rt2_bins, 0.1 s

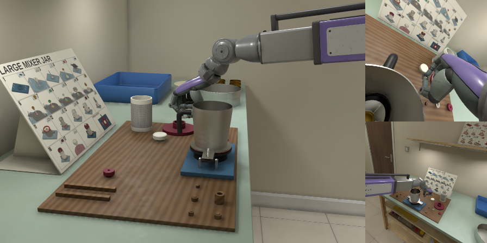R 738 -65 98, 0 0 -100, 100 -6 0, 0, tips 17 34 104, 18 61 104, 6 34 81, -8 30 73, -18 31 66. Base. Camera 344 881 406, 37 -88 -30, -92 -40 2

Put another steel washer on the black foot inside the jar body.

0 111 121 129 128 129 131 254 128 128 128 128 128 128 128 128 128 128 128 128 128 128 128 128 128 128
